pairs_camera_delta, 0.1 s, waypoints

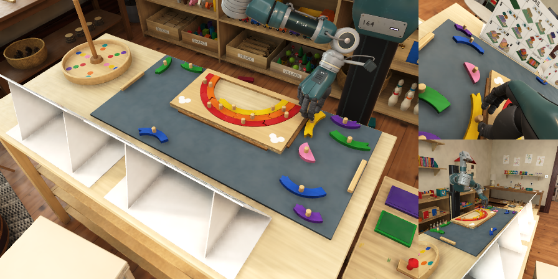R 320 -83 1038, 7 68 73, -76 51 -41, 22, tips 15 28 125, 24 65 125, 6 65 125, -9 40 66, -21 39 59. Base. Camera 780, -6 -68 -73

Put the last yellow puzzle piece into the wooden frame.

position x=+1 y=+7 z=+7 rotation rx=+0.1 ry=+0.0 rz=-0.1 grip=+1 thumb thumb_x=+0 thumb_y=+0 thumb_z=+0 middle middle_x=+0 middle_y=+1 middle_z=+0 ring ring_x=+0 ring_y=+0 ring_z=+0 little little_x=+0 little_y=+0 little_z=+0 | base forward=+0 left=+0 turn_left=+0.1
